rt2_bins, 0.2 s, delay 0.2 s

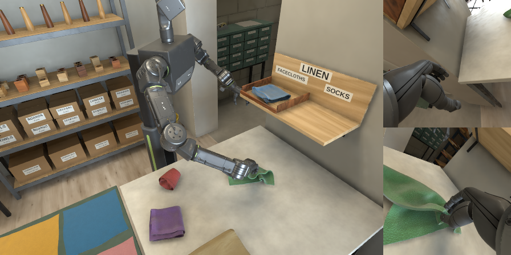R 523 -191 66, 6 23 -97, 19 95 24, 2, tips 14 34 103, 18 49 105, 3 49 105, -10 44 102, -24 46 92. L 360 280 157, 13 0 -99, -99 1 -13, 60, tips 13 -3 104, 18 -76 105, 3 -75 105, -11 -76 102, -23 -77 91. Base. Camera 662 -978 907, -38 72 -58, 90 42 -8

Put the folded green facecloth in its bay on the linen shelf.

0 128 130 131 128 129 128 255 128 128 128 128 128 128 128 128 128 128 128 128 128 128 128 128 128 128 128 128 128 66 128 128 128 128 128 128 128 128 128 128 128 128 128 128 128 128 128 128
